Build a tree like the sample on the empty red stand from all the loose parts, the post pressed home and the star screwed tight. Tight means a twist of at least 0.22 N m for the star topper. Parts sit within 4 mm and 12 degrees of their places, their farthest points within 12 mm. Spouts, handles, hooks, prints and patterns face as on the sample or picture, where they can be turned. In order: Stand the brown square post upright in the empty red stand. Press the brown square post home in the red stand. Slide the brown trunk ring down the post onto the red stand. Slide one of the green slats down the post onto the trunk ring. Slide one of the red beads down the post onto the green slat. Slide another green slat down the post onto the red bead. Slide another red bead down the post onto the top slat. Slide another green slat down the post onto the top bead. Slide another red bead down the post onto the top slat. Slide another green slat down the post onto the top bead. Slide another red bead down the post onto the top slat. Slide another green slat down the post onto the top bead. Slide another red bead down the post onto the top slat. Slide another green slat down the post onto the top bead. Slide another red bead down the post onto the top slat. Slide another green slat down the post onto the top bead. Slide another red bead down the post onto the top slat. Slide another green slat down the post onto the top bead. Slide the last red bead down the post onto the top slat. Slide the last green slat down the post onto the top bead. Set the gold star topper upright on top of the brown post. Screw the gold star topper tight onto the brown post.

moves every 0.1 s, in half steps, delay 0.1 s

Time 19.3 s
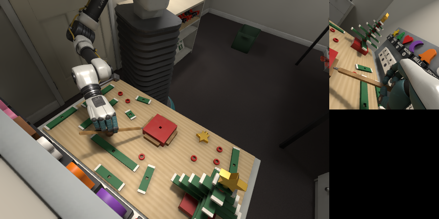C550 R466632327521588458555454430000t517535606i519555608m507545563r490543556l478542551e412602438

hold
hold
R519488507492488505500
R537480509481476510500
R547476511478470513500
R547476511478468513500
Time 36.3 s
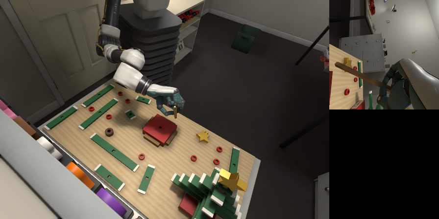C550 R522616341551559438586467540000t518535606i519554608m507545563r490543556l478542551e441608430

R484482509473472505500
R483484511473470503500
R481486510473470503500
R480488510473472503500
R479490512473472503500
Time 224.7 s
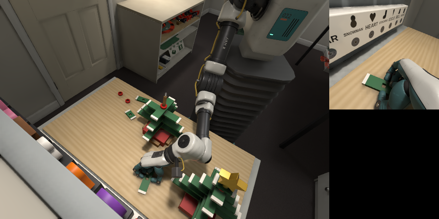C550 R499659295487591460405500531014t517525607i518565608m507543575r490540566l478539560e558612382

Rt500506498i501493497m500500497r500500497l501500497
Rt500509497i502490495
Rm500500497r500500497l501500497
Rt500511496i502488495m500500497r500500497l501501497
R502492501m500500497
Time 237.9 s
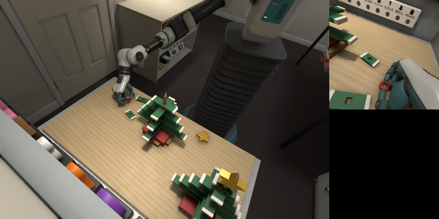C550 R469659389531593480445500416011t517527606i518563608m507543575r490540566l479539559e527596470

Rt500502499i500498499m500500499r500500499
Rt500505498i501495497m500500497r500500497l500501498
Rt501507497i501493496l501500497
Rm500500497r500500497l501501497
Rt501507497i502491496m500500497r500500497l501501498
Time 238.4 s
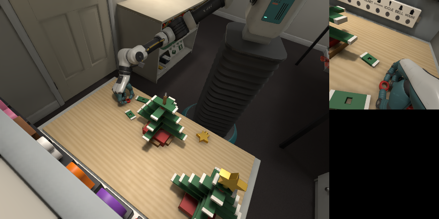C550 R469659389531593480445500416009t518529606i518563608m507543572r490540563l479539557e527596470

R502494501m500500497r500500497l500500498
R504486501t500507497m500500497r500500497l500500498
R504472501m500500497r500500497l500500498
R506450494
R514428479501498498500m500500497r500501498l500501498
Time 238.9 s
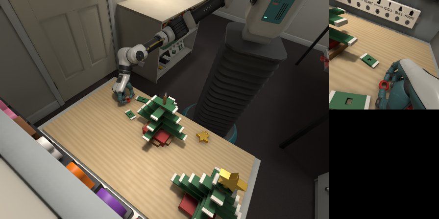C550 R469656389531593480445500416009t518529607i518563608m507543567r490540559l479540553e526595472

R524414464
R535410449503498499500
R544412442503498499500m500501498r499501499l500501499
R550414439501498498500
R551416440501498498500
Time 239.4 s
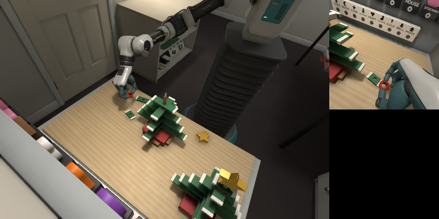C550 R476636378532593482446502416009t518529607i518563608m507544564r490541557l478541552e525594469

R554418443t499506497m500501499r500501499
R559416443
R559418447
R563416448497500501500
R564418451497502501500
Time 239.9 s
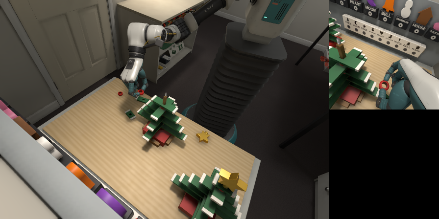C550 R490615363533593482447502415010t518529607i518563608m507545562r490542556l478542551e529595457

R566420453
R565422455497502501500
R558430462
R546448472
R529466485500502500500
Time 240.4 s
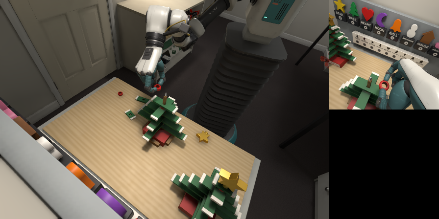C550 R505597352531593480445500416010t518529607i518563608m507545562r490542556l478542551e537596441

R515482495
hold
hold
hold
hold
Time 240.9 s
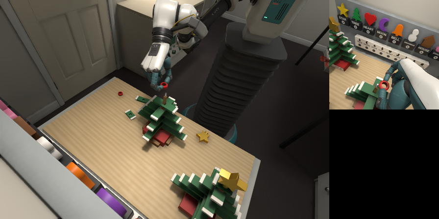C550 R508594351531593480445500417010t518529607i518563608m507545562r490542556l478542551e538596440

R502498501
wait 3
R511500493
R516504486
R516508485
R513512488
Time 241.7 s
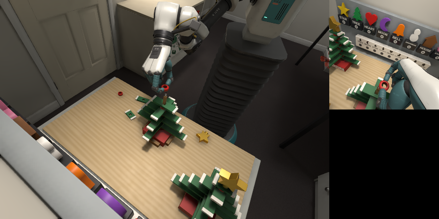C550 R510596348531593480445500417010t518529607i518563608m507545562r490542556l478542551e540596437

R508516495
R506520500
R503522503
R502524501
R502532501
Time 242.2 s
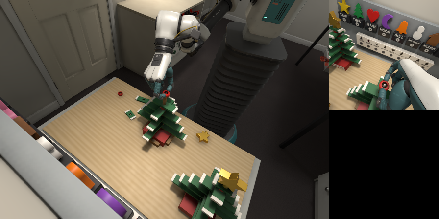C550 R510602348531593480445500417010t518529607i518563608m507545562r490542556l478542551e542599438

R504542501
R504540501
R502530501
R502518501
hold
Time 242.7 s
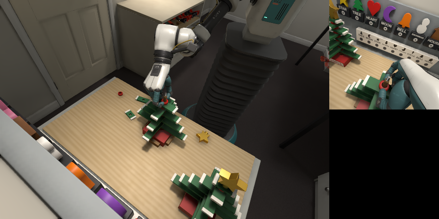C550 R510611347531593480445500417010t518529607i518563608m507545562r490542556l478542551e544602441

R504496501
hold
hold
Rt500503499i500495498
Rt499500500i500499500
Rt500498500i500502500
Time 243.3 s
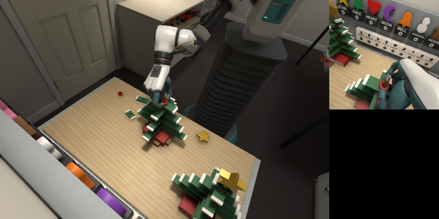C550 R510611347531593479445500417010t517529607i518563608m507545562r490542556l478542551e544602441

Rt500495500i500504500
R501496503t499489499i499511499m500499503r500499502l500499501
Rt499492499m500499506r500497503l500499503
Rt499496500i499506500r500499506l500499503
Ri499501500m500500506r500500504l501498504
